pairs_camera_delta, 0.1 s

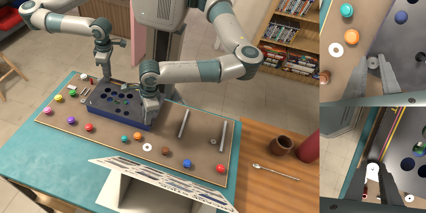R -254 -146 1052, -8 63 77, -8 77 -63, 23. L -55 54 910, -9 64 77, -29 -75 59, 23. Base. Camera 825, 8 -63 -77

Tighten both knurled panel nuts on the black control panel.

R: position x=+0 y=+0 z=+1 rotation rx=+1.9 ry=-14.8 rz=-18.1 grip=+15 | L: position x=+0 y=+0 z=+2 rotation rx=+1.9 ry=-14.5 rz=-17.7 grip=+15 | base forward=+0 left=+0 turn_left=+0.0
